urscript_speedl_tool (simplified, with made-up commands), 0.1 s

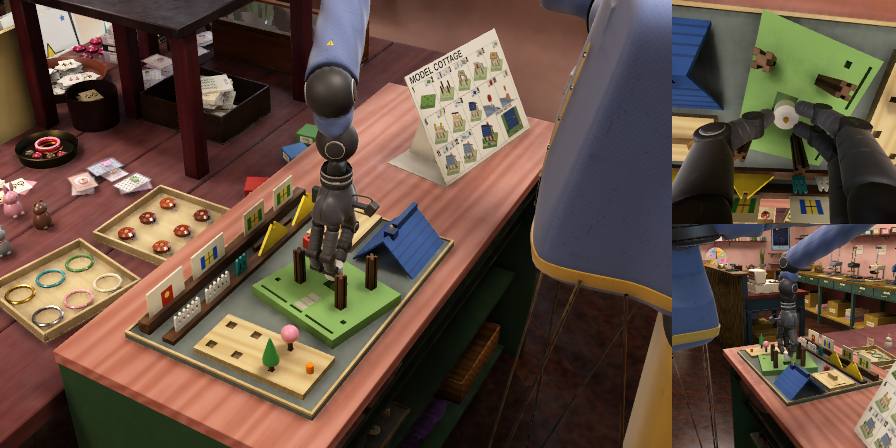R -2 1015 1355, -1 100 -1, -50 -2 -87, 24, tips 0 -24 176, 15 23 178, -15 23 178. Camera 1107, 0 57 82, 100 0 0

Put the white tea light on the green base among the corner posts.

speedl(in_tool([0.002, -0.003, 0.034, 0.00, 0.00, 0.00]), a=5)
rq_move(239)
set_thumb([0.000, 0.000, 0.000])
set_index([0.000, 0.000, 0.000])
set_middle([0.000, 0.000, 0.000])
